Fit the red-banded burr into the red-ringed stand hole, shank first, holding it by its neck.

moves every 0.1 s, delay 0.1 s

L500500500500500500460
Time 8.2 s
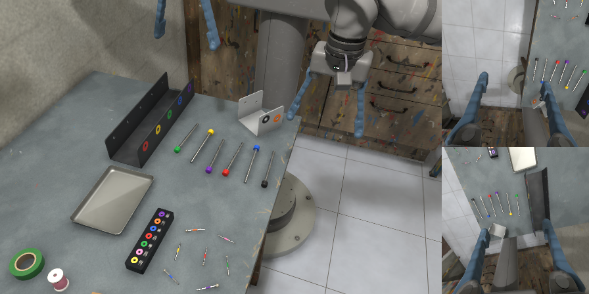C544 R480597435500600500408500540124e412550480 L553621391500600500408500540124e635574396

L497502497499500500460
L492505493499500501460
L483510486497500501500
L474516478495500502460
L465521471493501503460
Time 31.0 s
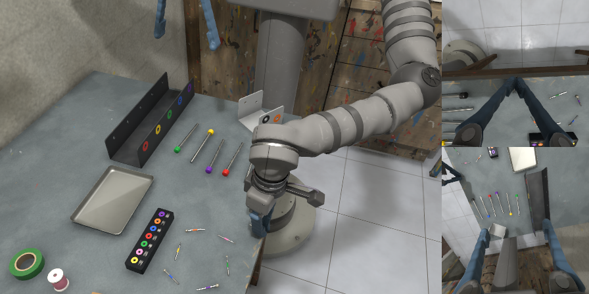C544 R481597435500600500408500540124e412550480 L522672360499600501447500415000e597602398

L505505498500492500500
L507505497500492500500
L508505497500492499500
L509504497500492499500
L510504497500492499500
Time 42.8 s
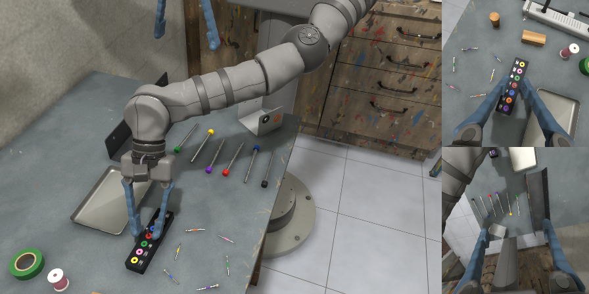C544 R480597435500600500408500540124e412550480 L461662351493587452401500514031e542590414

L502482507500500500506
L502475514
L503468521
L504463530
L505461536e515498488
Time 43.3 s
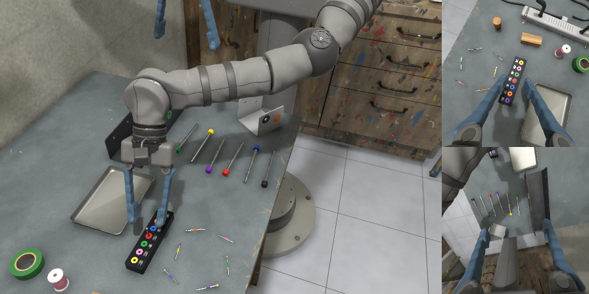C544 R480597435500600500408500540124e412550480 L462652357492587451401499515040e549590409

L506464538e512497491
L505468535
L504479525
L502489513
hold
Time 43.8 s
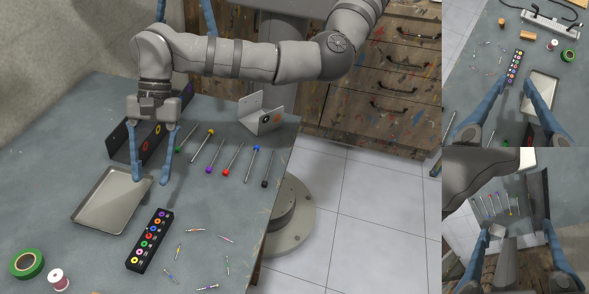C544 R480597435500600500408500540124e412550480 L464639370492587451401499515040e553590406

hold
hold
hold
hold
hold
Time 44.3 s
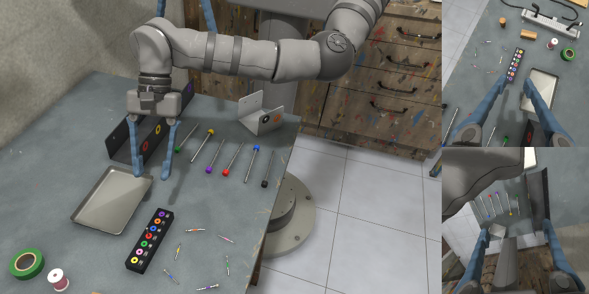C544 R480597435500600500408500540124e412550480 L464638371493587452401500514040e552590406

hold
hold
hold
hold
hold
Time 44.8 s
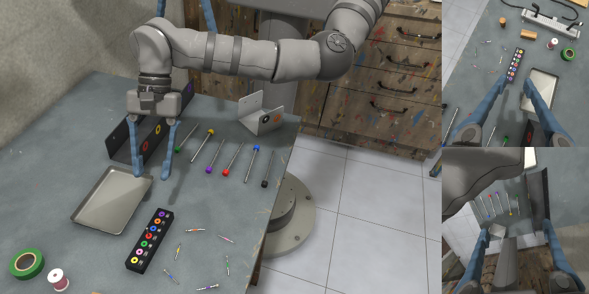C544 R480597435500600500408500540124e412550480 L464638371493587452401500514040e552590406

done
